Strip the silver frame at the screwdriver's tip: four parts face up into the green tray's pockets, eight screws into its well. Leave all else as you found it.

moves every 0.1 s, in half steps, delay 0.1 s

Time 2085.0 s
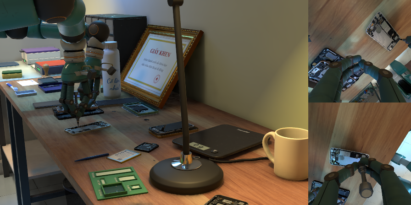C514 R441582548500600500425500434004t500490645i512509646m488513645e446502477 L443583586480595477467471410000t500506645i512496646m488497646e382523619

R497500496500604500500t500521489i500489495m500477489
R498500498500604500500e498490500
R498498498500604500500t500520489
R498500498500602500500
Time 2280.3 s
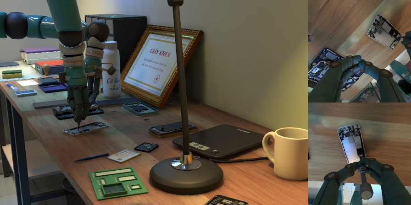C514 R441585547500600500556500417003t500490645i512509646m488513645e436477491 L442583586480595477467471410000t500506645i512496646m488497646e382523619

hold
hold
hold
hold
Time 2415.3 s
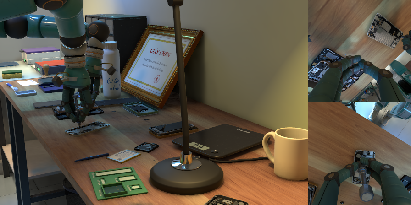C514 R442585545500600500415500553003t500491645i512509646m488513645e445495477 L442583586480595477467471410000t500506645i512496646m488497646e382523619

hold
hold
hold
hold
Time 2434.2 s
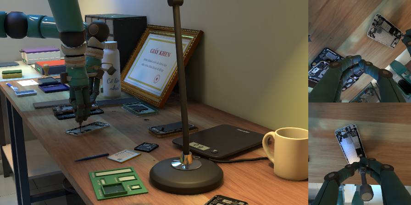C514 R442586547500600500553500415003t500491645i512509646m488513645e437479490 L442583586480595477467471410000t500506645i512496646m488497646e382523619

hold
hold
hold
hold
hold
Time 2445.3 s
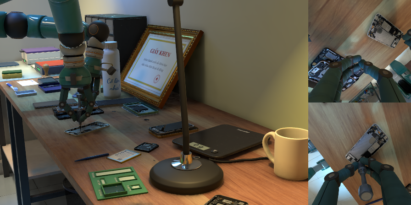C514 R441585546500600500599500516003t500491645i512509646m488513645e440484485 L442583586480595477467471410000t500506645i512496646m488497646e382523619

R499506494500392500500
R501506494498392498500e508518489
R501504496498392498500
R501504496498392500500e507516491
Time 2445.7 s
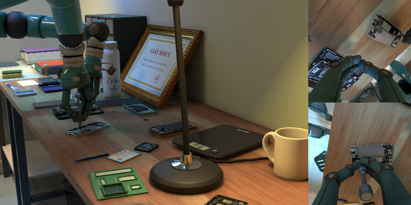C514 R441585545500600500550500586003t500491645i512508646m488513645e443489481 L442583586480595477467471410000t500506645i512496646m488497646e382523619

R503506495498398500500
R501506496498434500500
hold
hold
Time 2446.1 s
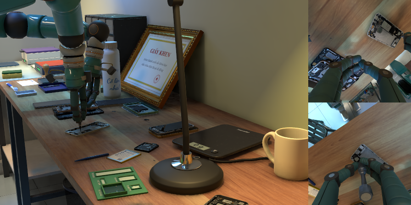C514 R441585545500600500496500600003t500491645i512508646m488513645e443491480 L442583586480595477467471410000t500506645i512496646m488497646e382523619

hold
R502504498
hold
hold
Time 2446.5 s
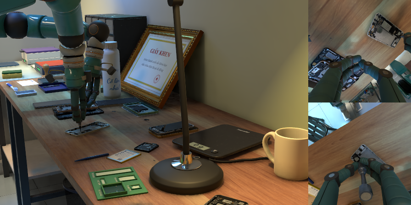C514 R441585545500600500494500600003t500491645i512508646m488513645e443491480 L442583586480595477467471410000t500506645i512496646m488497646e382523619

hold
hold
hold
hold
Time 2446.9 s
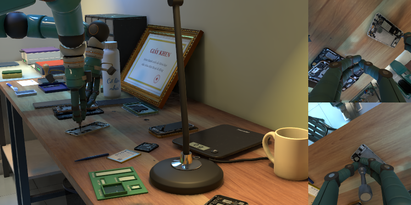C514 R441585545500600500494500600003t500491645i512508646m488513645e443491480 L442583586480595477467471410000t500506645i512496646m488497646e382523619

hold
hold
R502504498500466500500e500500500
R502504498500432500500
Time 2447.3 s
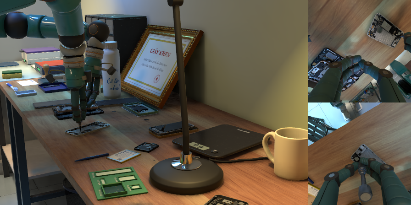C514 R441586545500600500492500600003t500491645i512508646m488513645e443491480 L442583586480595477467471410000t500506645i512496646m488497646e382523619

R502502498500408500500t500519490i500492497m500480491
R504502497498396500500t500517492i500494498m500482492e504512497
R504502499498390500500t500518491i500493497m500481491
R503500504500388500500t500520489i500491496m500479490
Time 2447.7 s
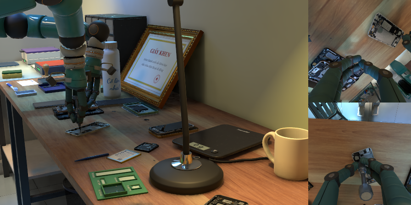C514 R442586544500600500438500578003t500491645i512509646m488513645e444493478 L443583586480595477467471410000t500506645i512496646m488497646e382523619

R502500502500388500500t500521488i500490495m500478489e504514497
R504500501500388498500
R503500504500388498500e502508500
R503500504498388500500
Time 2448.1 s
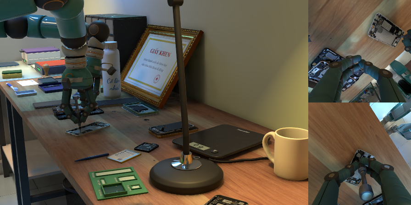C514 R443586545500600500400500507003t500491645i512509646m488513645e445495477 L443583586480595477467471410000t500506645i512496646m488497646e382523619

R503498504498388500500e502508500
R501500504500388500500
R499500504500386500500e502506498
R498500502500394500500
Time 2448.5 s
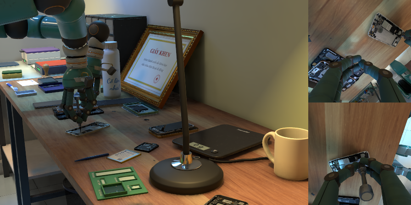C514 R443586546500600500435500424003t500491645i512509646m488513645e446498477 L443583586480595477467471410000t500506645i512496646m488497646e382523619

R498500502500434500500
R500500500500476500500
Rt500518491i500492497m500480491
R500500500t500514493i500495498m500483492
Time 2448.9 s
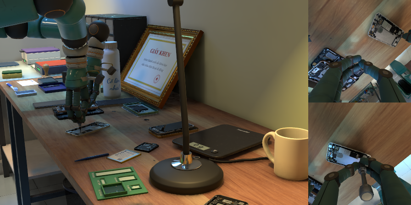C514 R443586546500600500469500405003t500491645i512509646m488513645e446499477 L443583586480595477467471410000t500506645i512496646m488497646e382523619

R500500500500500500500
hold
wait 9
R498496500
R498492500
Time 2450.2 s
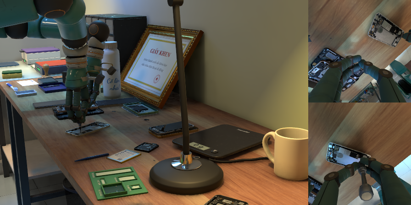C514 R443586546500600500469500405004t500490645i512509646m488513645e446499477 L443583586480595477467471410000t500506645i512496646m488497646e382523619

R500492500
hold
R504500497
R508500497
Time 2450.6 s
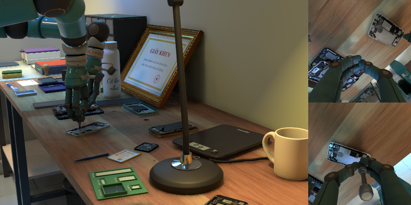C514 R443585546500600500469500405004t500490645i512509646m488513645e446499477 L443583586480595477467471410000t500506645i512496646m488497646e382523619

R506502497
hold
R500504500
R500504500
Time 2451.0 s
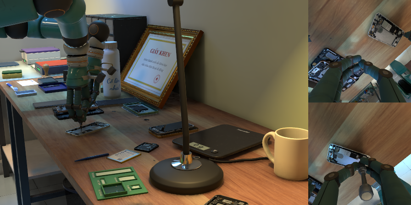C514 R444585546500600500469500405004t500490645i512509646m488513645e446499476 L443583586480595477467471410000t500506645i512496646m488497646e382523619

R500504500
R500506500
Rt500517492i500493498m500481492
Rt500519490i500491497m500480491
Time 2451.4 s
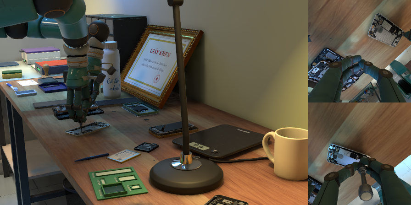C514 R444585546500600500469500405004t500490645i512509646m488513645e446499476 L442583586480595477467471410000t500506645i512496646m488497646e382523619

Rt500521489i500490496m500478490
hold
hold
hold
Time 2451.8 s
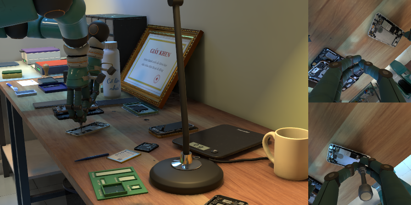C514 R444585546500600500469500405003t500491645i512509646m488513645e446499476 L442583586480595477467471410000t500506645i512496646m488497646e382523619

hold
hold
hold
hold
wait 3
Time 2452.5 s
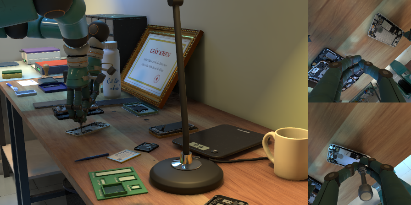C514 R444585546500600500469500405003t500491645i512509646m488513645e446499476 L442583586480595477467471410000t500506645i512496646m488497646e382523619

hold
R500500498
R500496498
R500496500
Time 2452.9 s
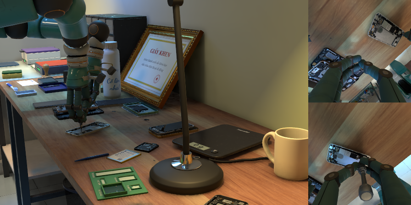C514 R444585546500600500469500405003t500491645i512509646m488513645e446499476 L442583586480595477467471410000t500506645i512496646m488497646e382523619

Rt500516492i500494497m500482492
Rt500514493i500495498m500483493
R500502500
R500504500
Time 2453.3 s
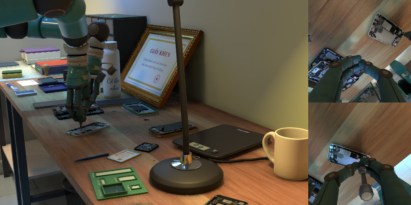C514 R444585546500600500469500405004t500490645i512509646m488513646e446499476 L443583586480595477467471410000t500506645i512496646m488497646e382523619

R500504500
R500504500
R500504500
hold
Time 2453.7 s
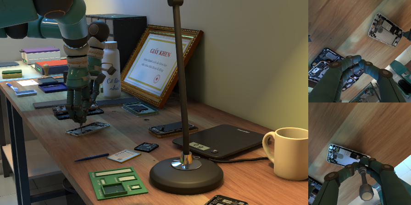C514 R444586546500600500469500405004t500491645i512509646m488513646e446499476 L442583586480595477467471410000t500506645i512496646m488497646e382523619

hold
Rt500517492i500493497m500481492
Rt500518490i500491496m500480490
Rt500520489i500489495m500478490
Rt500521489
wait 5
R500498500
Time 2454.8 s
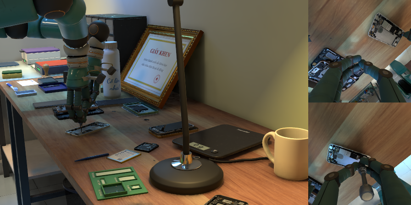C514 R444586546500600500469500405003t500491645i512509646m488513645e446499476 L442583586480595477467471410000t500506645i512496646m488497646e382523619

R500494498e498490500
R500494498t500518491i500492497m500480491
Rt500514493i500495498m500483492
hold
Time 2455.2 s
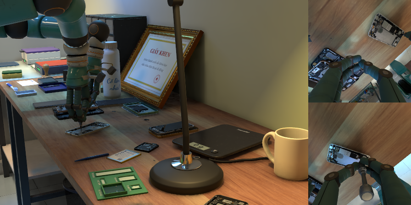C514 R444585545500600500469500405004t500491645i512509646m488513645e446498476 L443583586480595477467471410000t500506645i512496646m488497646e382523619

R500502500m500483493
R500504500
R500504500
R500504502
hold
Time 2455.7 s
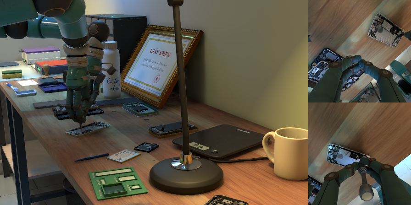C514 R444585545500600500469500405004t500491645i512509646m488513646e446498476 L442583586480595477467471410000t500506645i512496646m488497646e382523619

R500504500t500516492i500493497m500481492
Rt500519490i500491496m500479490
Rt500521489i500489496m500478490
hold
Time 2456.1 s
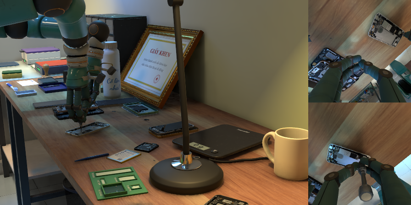C514 R444585546500600500469500405003t500491645i512509646m488513645e446498476 L442583586480595477467471410000t500506645i512496646m488497646e382523619

hold
hold
hold
hold
hold
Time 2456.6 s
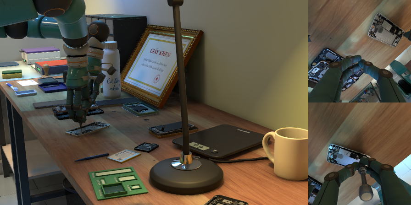C514 R444585546500600500469500405003t500491645i512509646m488513645e446498476 L442583586480595477467471410000t500506645i512496646m488497646e382523619

hold
hold
hold
hold
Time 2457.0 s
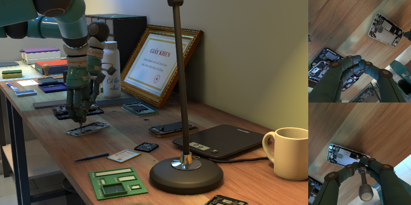C514 R444585546500600500469500405003t500491645i512509646m488513645e446498476 L442583586480595477467471410000t500506645i512496646m488497646e382523619

hold
hold
R500502500
R500500500
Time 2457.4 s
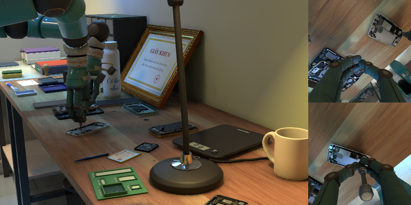C514 R444585546500600500469500405003t500491645i512509646m488513645e446498476 L442583586480595477467471410000t500506645i512496646m488497646e382523619

R500498500
R500496500t500518491i500491496m500480491
R500492500t500514494i500495498m500483493
R500488500
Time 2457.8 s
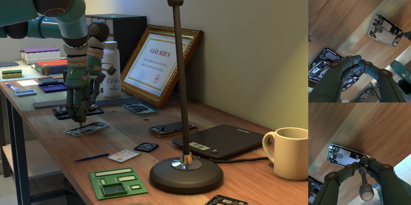C514 R444585546500600500469500405003t500491645i512509646m488513645e446498476 L443583586480595477467471410000t500506645i512496646m488497646e382523619

R500486500500506500500t500514493
R500492498500542500500
R502498498500580500500e498488502
R501500496500600500500
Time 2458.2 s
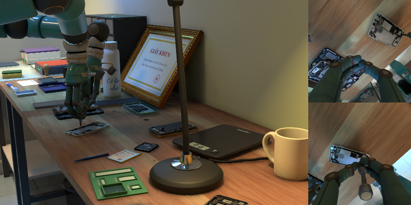C514 R444583545500600500450500413004t500490645i512509646m488513646e445496476 L443583586480595477467471410000t500506645i512496646m488497646e382523619

R500498498500604500500t500517492i500492497m500481492
R497500496500604500500t500519490i500491496m500479491e497490505
R500500498500602500500t500521489i500489495m500478490
R498500498502602500500e496486501
